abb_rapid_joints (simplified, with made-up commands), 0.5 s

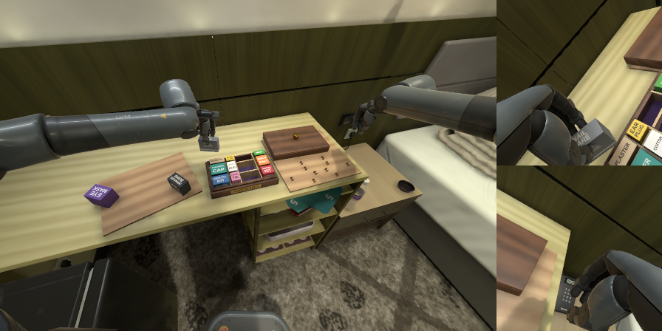R joints 86 72 -99 72 96 -38 21, 729 -419 142, -1 1 -100, 100 0 -1, 13, tips 17 32 124, 25 62 125, 6 62 124, -13 40 66. L joints 78 67 -80 108 59 -58 64, 648 153 153, -1 1 -100, -99 11 2, 21, tips 17 -26 123, 25 -64 125, 6 -64 125, -13 -42 57. Torso joints 665. Base. Camera 130 2 560, 69 1 -73, 2 -100 0
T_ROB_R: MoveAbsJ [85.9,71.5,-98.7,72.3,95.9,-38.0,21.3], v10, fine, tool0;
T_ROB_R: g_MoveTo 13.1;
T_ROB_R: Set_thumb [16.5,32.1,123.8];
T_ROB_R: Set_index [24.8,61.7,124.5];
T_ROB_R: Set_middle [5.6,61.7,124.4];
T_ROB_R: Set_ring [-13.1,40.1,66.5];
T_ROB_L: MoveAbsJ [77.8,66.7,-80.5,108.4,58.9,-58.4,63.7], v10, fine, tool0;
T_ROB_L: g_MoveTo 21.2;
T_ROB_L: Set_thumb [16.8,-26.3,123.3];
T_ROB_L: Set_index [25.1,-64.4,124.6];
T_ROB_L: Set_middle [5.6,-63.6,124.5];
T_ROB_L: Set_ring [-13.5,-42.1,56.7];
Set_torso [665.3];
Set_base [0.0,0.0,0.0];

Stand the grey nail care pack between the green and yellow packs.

T_ROB_R: MoveAbsJ [86.0,71.6,-98.7,72.5,95.9,-38.0,21.4], v10, fine, tool0;
T_ROB_R: g_MoveTo 13.0;
T_ROB_R: Set_thumb [16.6,32.2,123.8];
T_ROB_R: Set_index [24.7,61.7,124.5];
T_ROB_R: Set_middle [5.6,62.0,124.4];
T_ROB_R: Set_ring [-13.3,40.1,66.6];
T_ROB_L: MoveAbsJ [83.1,42.0,-82.8,95.2,52.9,-78.3,92.7], v300, fine, tool0;
T_ROB_L: g_MoveTo 6.6;
T_ROB_L: Set_thumb [17.9,-35.3,121.8];
T_ROB_L: Set_index [25.1,-60.5,123.6];
T_ROB_L: Set_middle [5.6,-59.1,122.7];
T_ROB_L: Set_ring [-13.3,-41.3,57.2];
